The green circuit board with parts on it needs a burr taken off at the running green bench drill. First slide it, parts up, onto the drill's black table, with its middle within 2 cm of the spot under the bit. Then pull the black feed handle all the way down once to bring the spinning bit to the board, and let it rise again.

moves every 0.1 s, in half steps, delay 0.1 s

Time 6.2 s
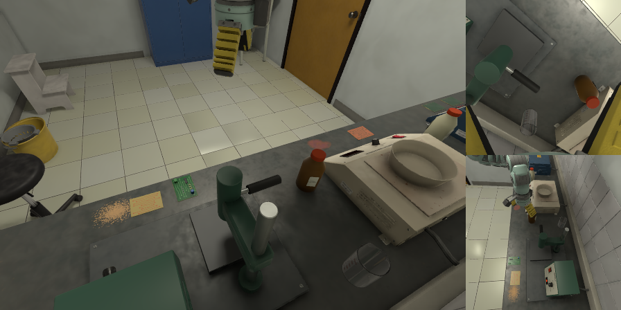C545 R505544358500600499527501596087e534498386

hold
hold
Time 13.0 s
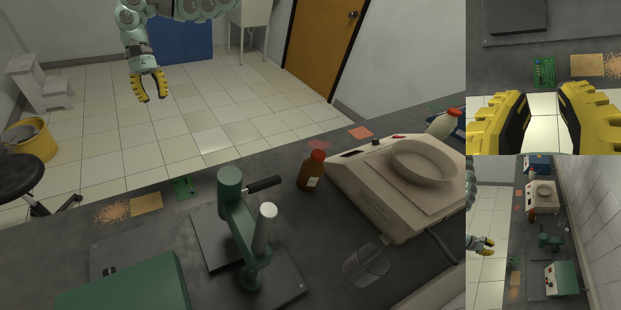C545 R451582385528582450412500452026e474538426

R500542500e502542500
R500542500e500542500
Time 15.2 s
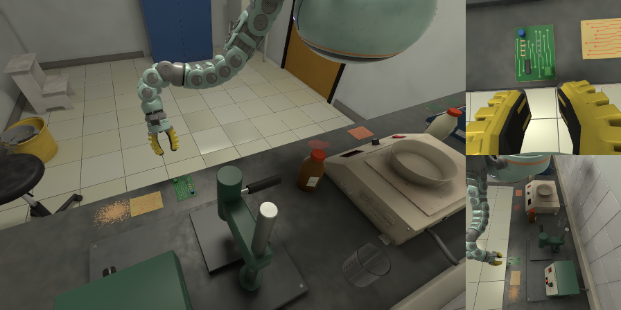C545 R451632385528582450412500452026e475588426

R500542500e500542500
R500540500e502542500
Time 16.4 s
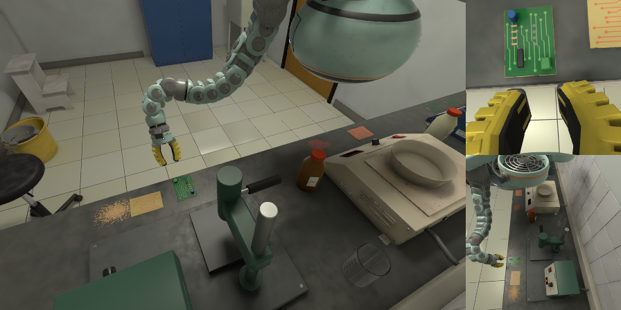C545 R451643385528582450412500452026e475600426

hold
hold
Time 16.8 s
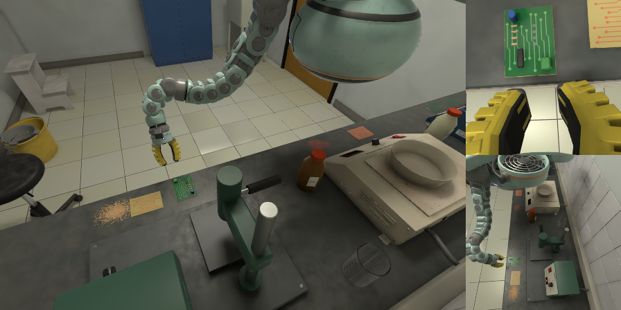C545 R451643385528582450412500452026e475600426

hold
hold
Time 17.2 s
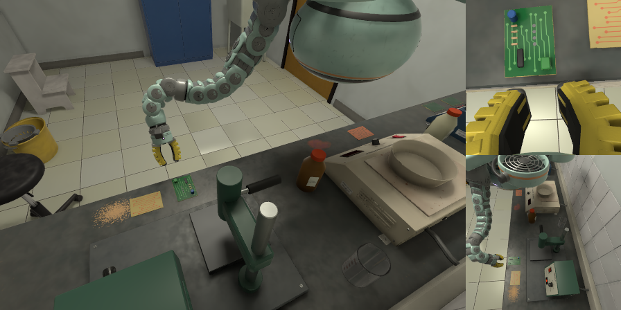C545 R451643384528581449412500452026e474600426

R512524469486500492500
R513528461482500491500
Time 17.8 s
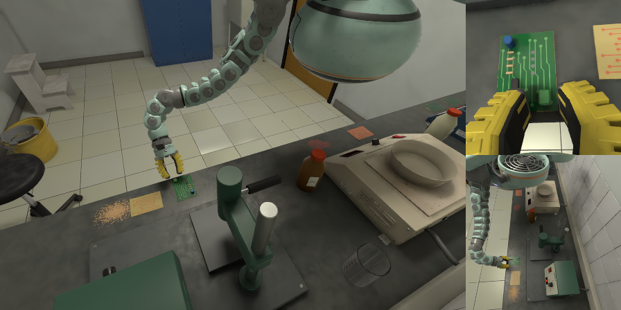C545 R455650376535571439413501451026e472601425

R500500500
hold
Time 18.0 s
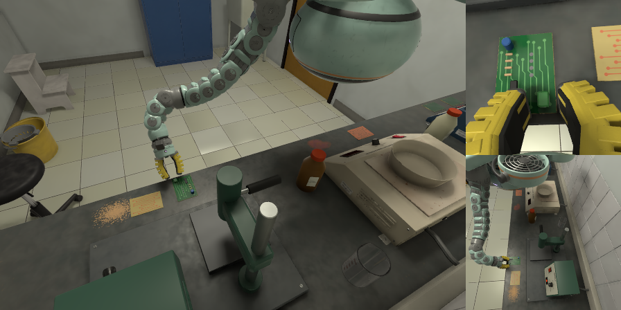C545 R454650375534571438412500452026e472602426

hold
hold
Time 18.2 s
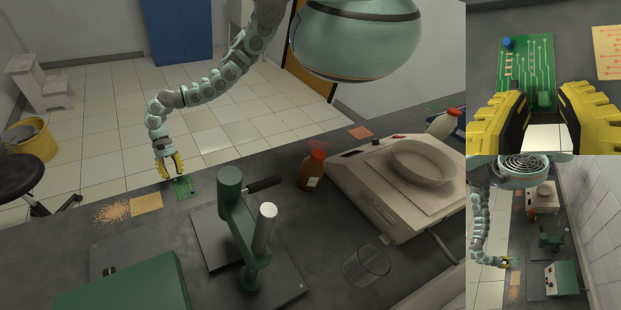C545 R454650375534571438412500452026e472602426

hold
R505510493
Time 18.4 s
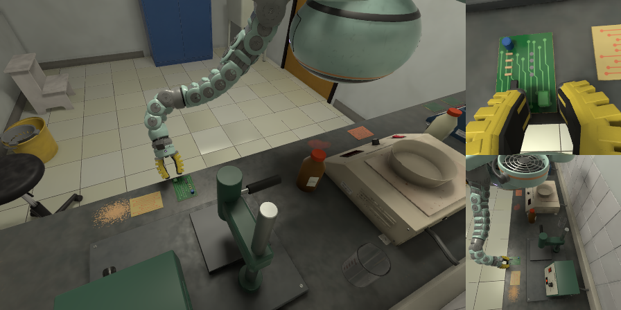C545 R454650375534571438412500452026e472602426

R510518488
R510522488
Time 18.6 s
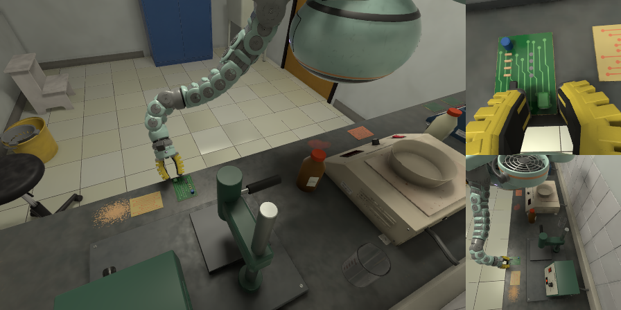C545 R456652374534571438412500452026e472602425

R503522493
R500512498
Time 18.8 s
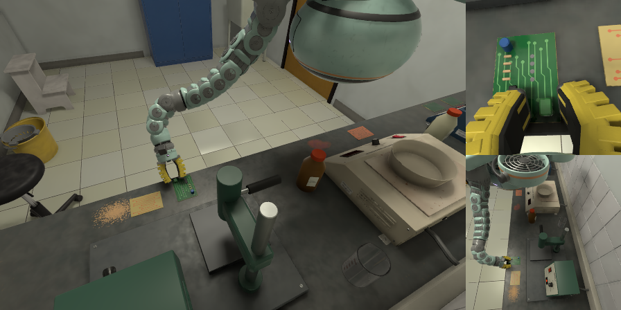C545 R456654373534571438412500452026e471602424

hold
hold
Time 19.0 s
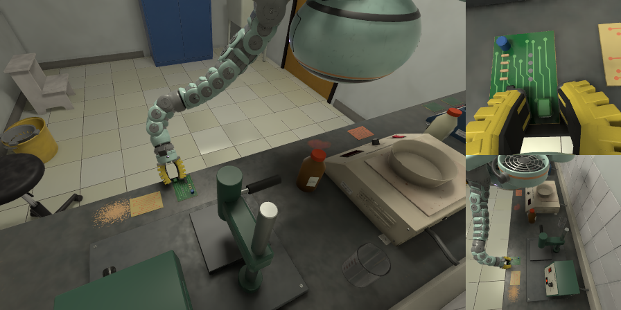C545 R456655373534571438412500452026e471602424

R500504500500500500473
hold
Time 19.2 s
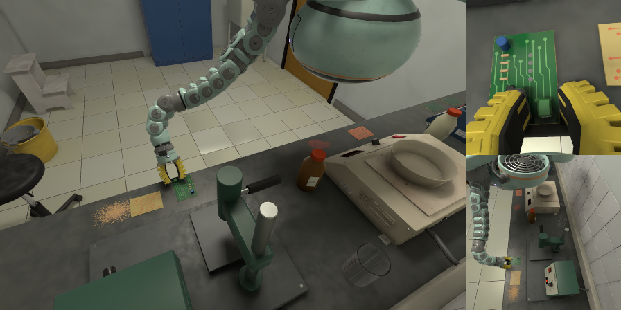C545 R456655373535571438413500452027e471602424

hold
hold
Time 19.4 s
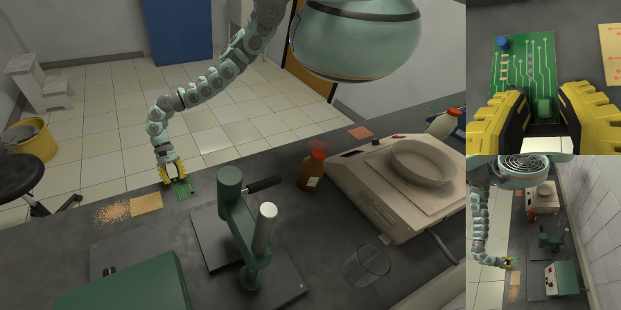C545 R456655373535571438413501452026e471601424

hold
hold
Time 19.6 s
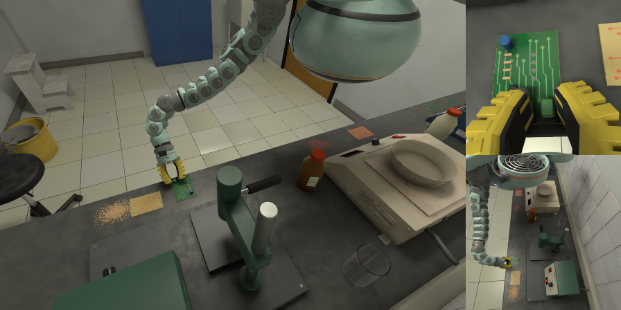C545 R456655373535571438412501452017e471601424

hold
hold
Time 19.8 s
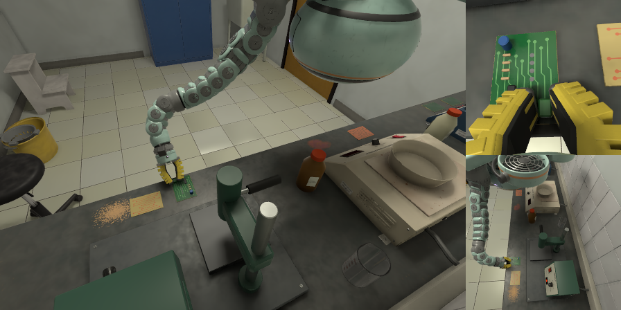C545 R456655373535571438412501452009e471601424

R502502502
R502490502
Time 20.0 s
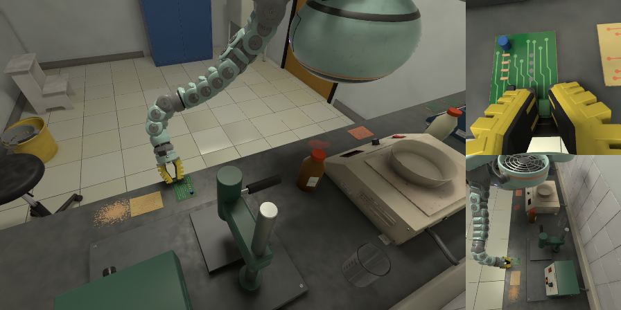C545 R456655373534571438412500452008e471602424

R504474499
R509452492
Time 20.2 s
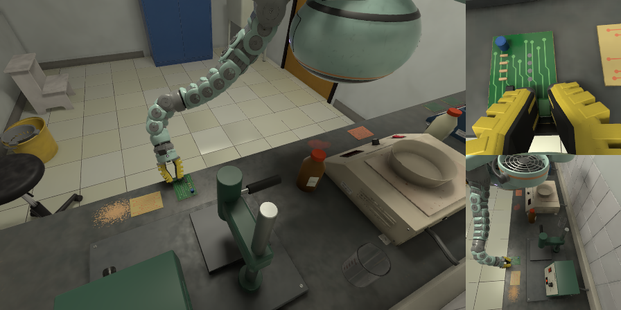C545 R456652373534571438412500452008e473602424

R513438483
R531440470
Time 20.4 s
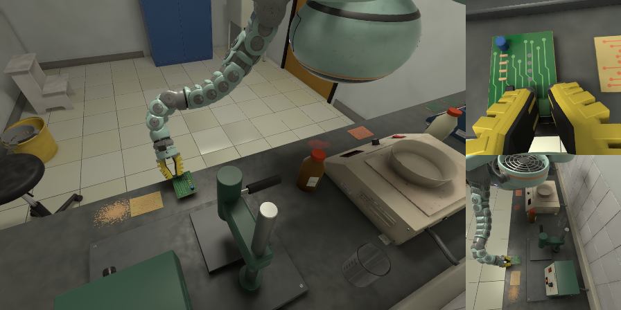C545 R457647372534571438412500452008e475602423

R546450456
R567472444500496498500
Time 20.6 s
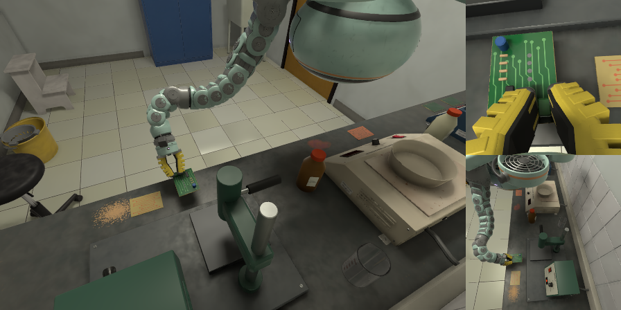C545 R462640368534571438412500452008e481602418

R578490438
R580502440498496500500
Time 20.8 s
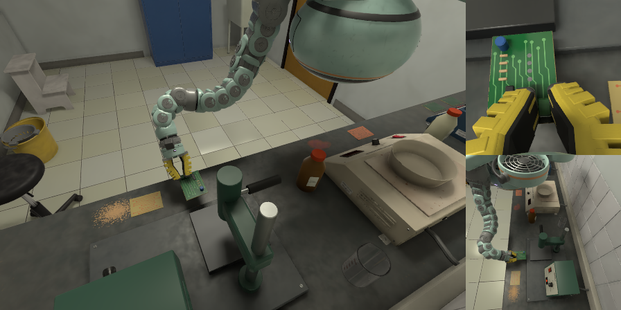C545 R470638361535571439413500451008e488603413

R573506447498496500500
R554504463
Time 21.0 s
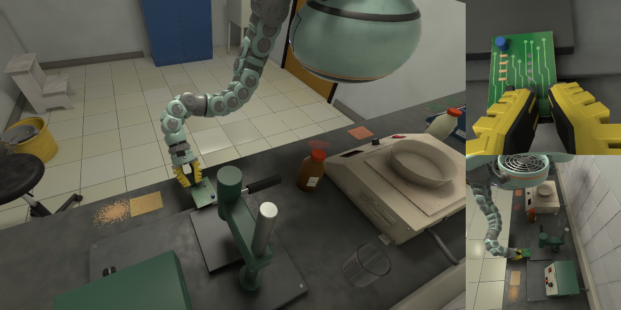C545 R477639356536571439414500449008e491603411

R534502477
R516502489
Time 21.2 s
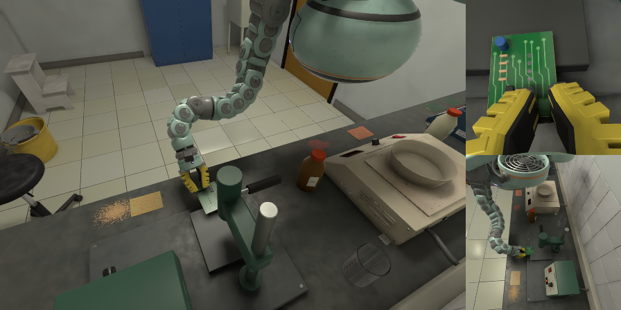C545 R483639352536571439414500449008e498604407

hold
hold
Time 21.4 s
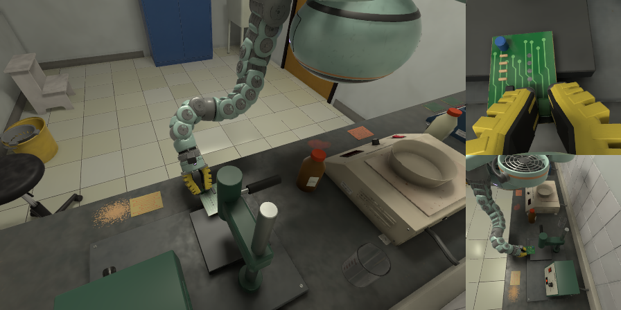C545 R483640352536571439414500449008e498604407

hold
hold
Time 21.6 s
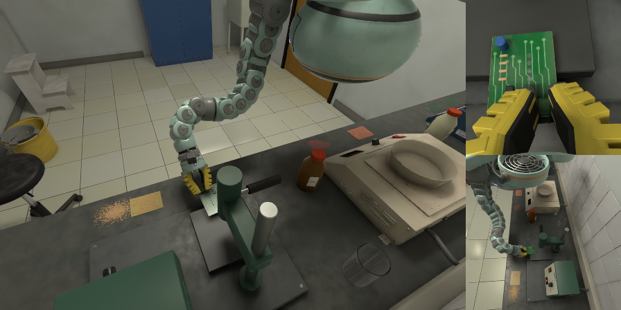C545 R483640352536571439414500449008e498604407

hold
hold
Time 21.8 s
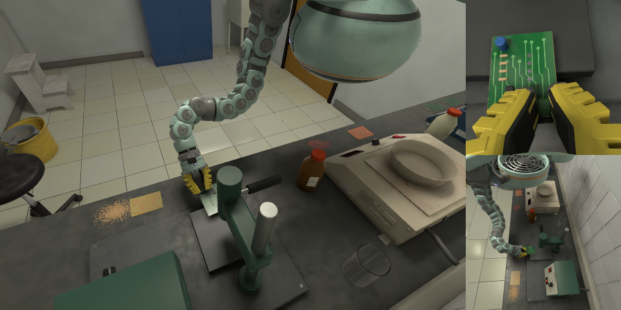C545 R483640352536571439414500449008e498604407

R506502489500498500500
R511506475500496500500
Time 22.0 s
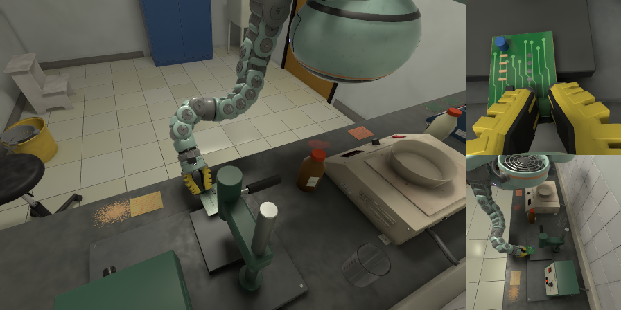C545 R484640351536571439414500449008e498604407

R518512458500494500500
R522514447500494500500
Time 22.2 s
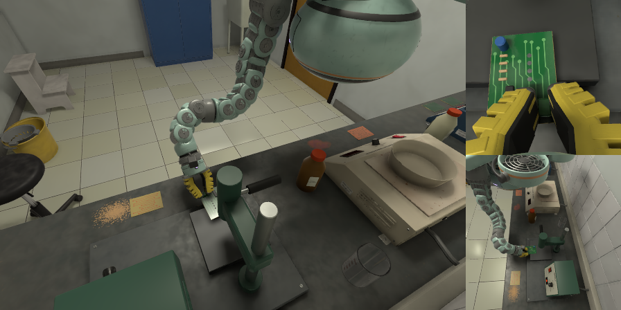C545 R485641347538571440415500447008e497603404

R532512443
R534508442500498500500
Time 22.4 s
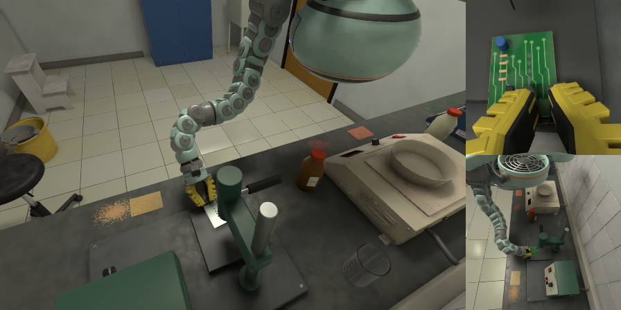C545 R489643340539571441417501445008e496602401

R533506449
R527504460
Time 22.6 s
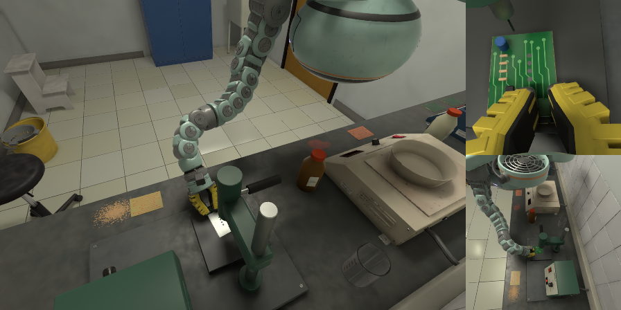C545 R492644335540571441417501444008e496601398

R517504474
R509506484498500502512
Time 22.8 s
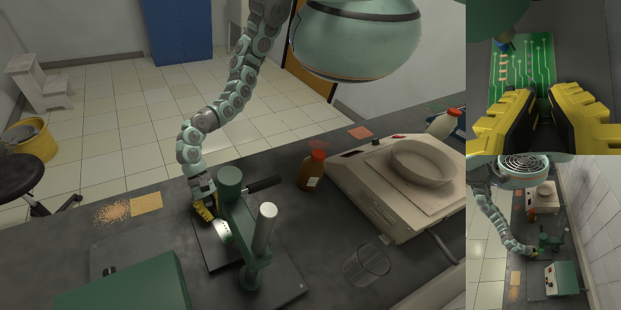C545 R494644331539571441417500445008e496600396

R507506493500500500500
hold
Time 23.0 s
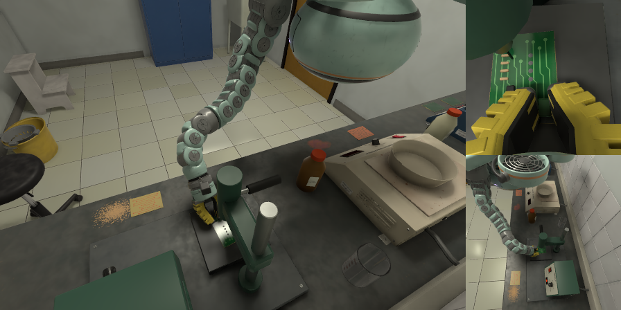C545 R495644330539571441417500444011e496599395

hold
hold
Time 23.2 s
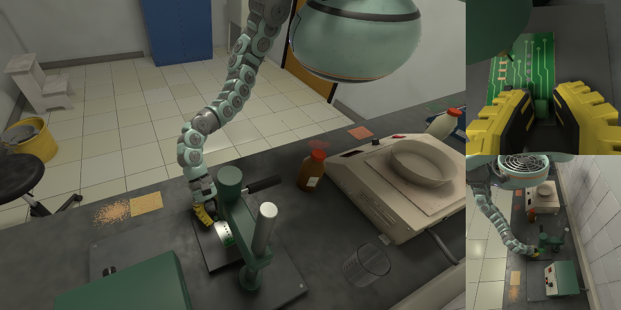C545 R495644330539571441417500445020e496599395

hold
R501502504
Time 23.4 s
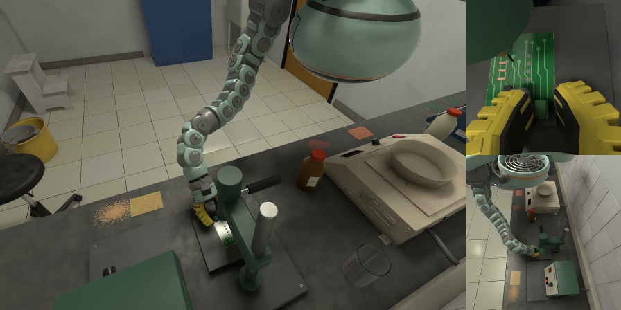C545 R495644330540571441417500444020e496599395

R496492511
R489482518
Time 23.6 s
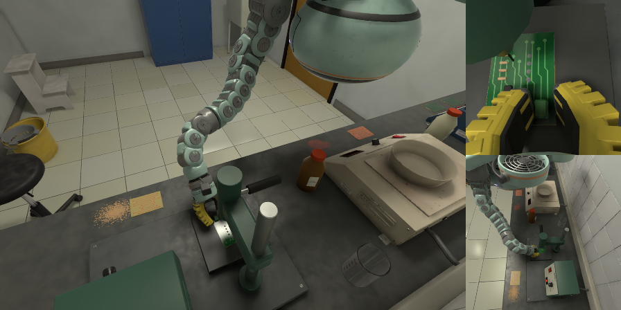C545 R494643331539571441417500445020e497600396

R488476521
R487476517
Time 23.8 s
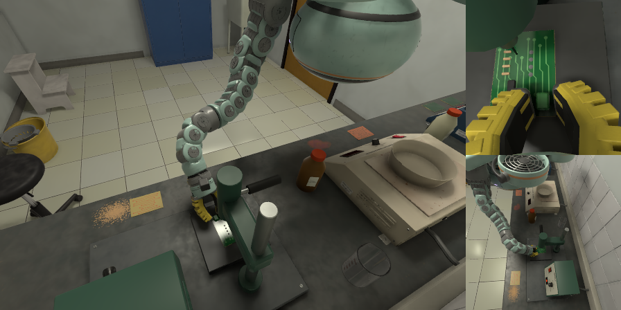C545 R493642333539571441417500445020e497600396

R492484512
hold
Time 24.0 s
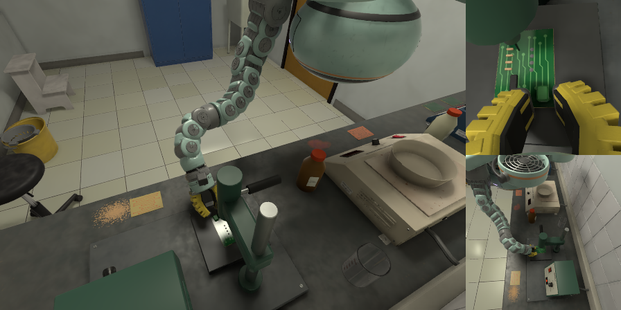C545 R492639335539571441416500445020e498600397

hold
hold
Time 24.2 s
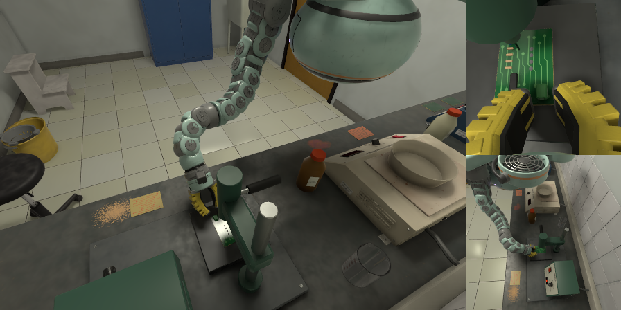C545 R492639335539571441417500445020e498600397

hold
hold
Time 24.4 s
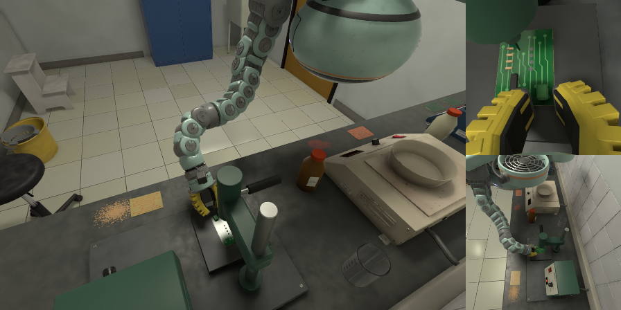C545 R492639335539571441417500445020e498600397

hold
hold
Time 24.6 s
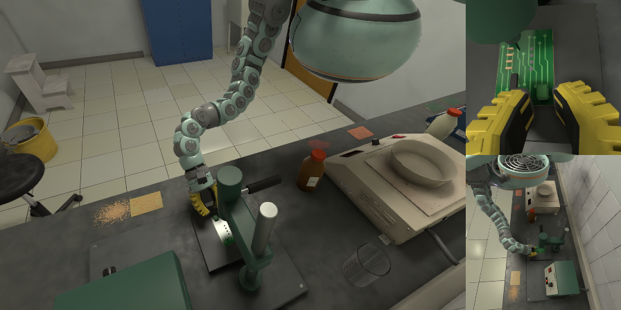C545 R492639335539571441417500445020e498600397

hold
hold
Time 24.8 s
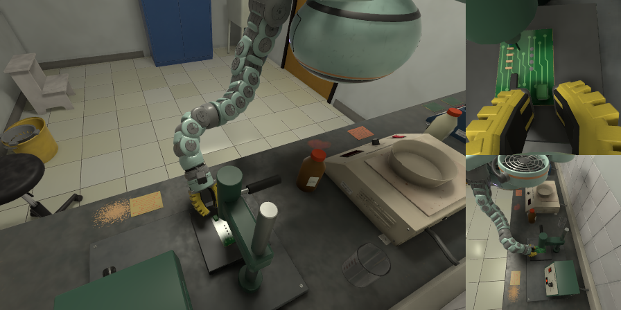C545 R492639335539571441417500445020e498600397

hold
hold
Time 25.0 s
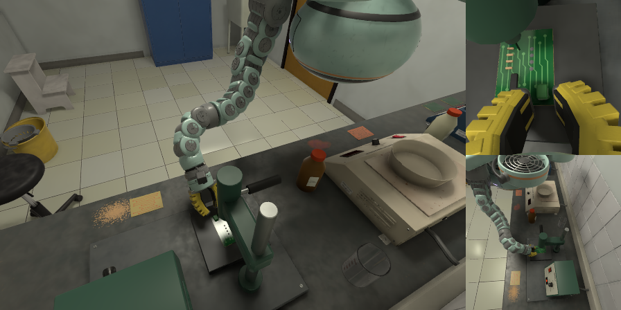C545 R492639335539571441417500445020e498600397

hold
hold
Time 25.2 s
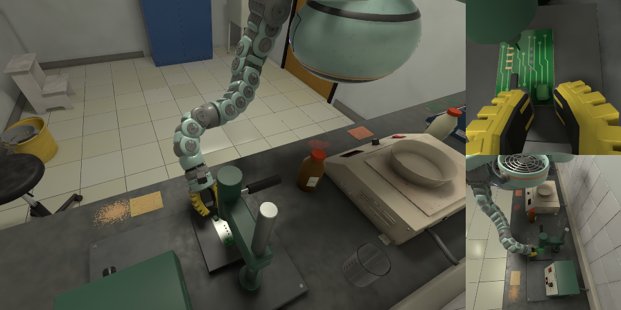C545 R492639335539571441417500445020e498600397

hold
hold
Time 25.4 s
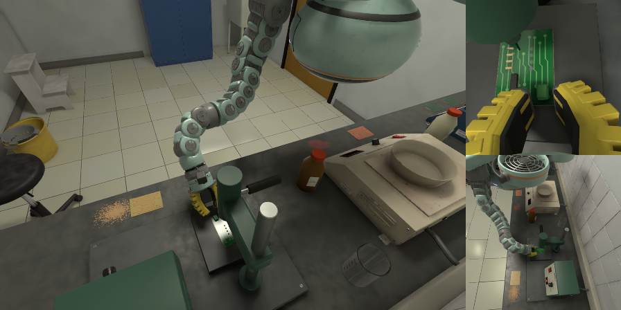C545 R492639335539571441417500445020e498600397

hold
hold
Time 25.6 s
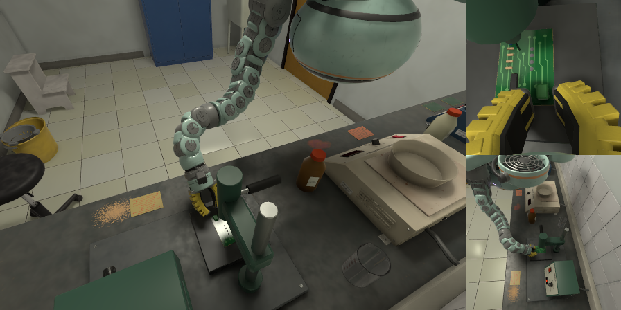C545 R492639335539571441417500445020e498600397

hold
hold
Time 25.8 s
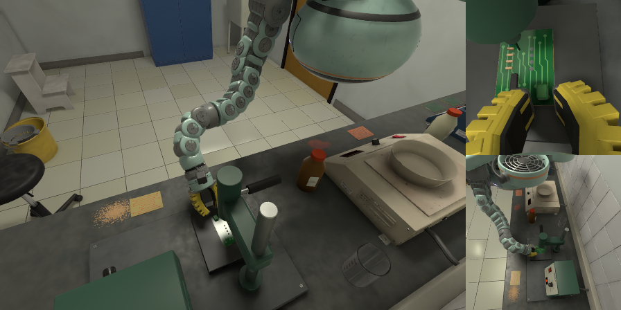C545 R492639335539571441417500445020e498600397

hold
hold
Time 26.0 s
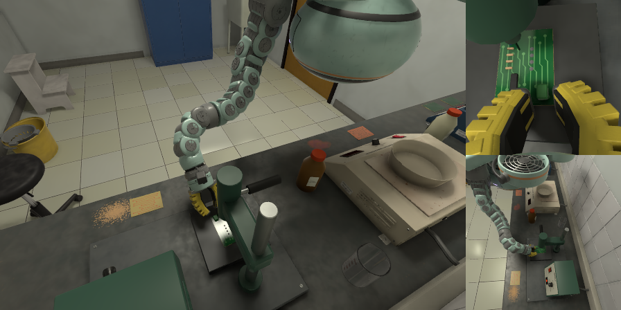C545 R492639335539571441417500445020e498600397

hold
hold
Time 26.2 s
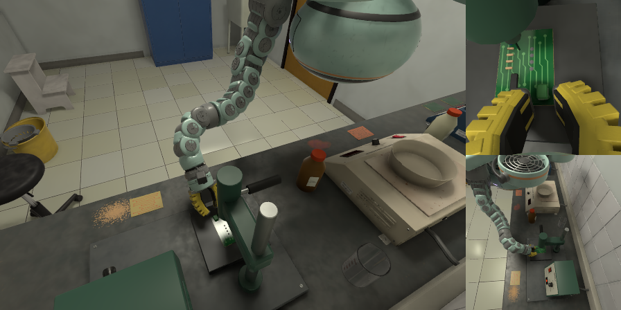C545 R492639335539571441417500445020e498600397

hold
hold
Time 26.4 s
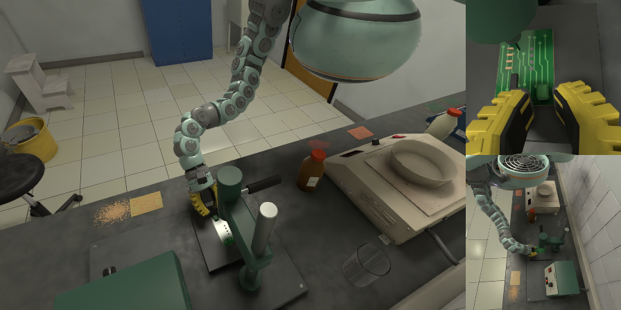C545 R492639335539571441417500445020e498600397

hold
R502500502
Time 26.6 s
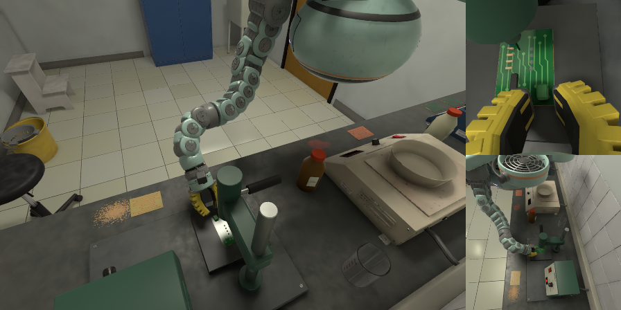C545 R492639335539571441417500445020e498600397

R508494509505502503500
R518490519509502504500
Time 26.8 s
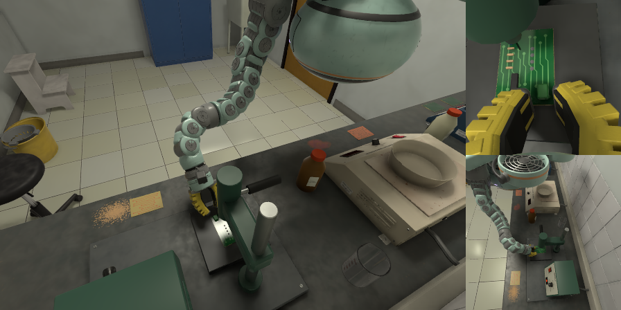C545 R493638336539572442417500445020e500600397

R528484529512504508500
R538480539518506511500e580486492
